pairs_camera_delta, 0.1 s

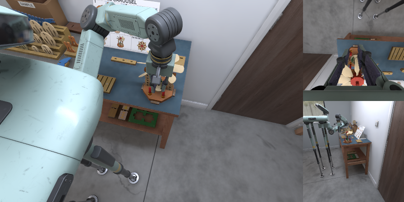R 28 -55 582, -1 51 86, -98 -18 10, 23. Base. Camera 1541, 0 -51 -86

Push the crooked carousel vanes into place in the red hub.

position x=+0 y=+3 z=+5 rotation rx=-0.1 ry=-0.3 rz=-0.1
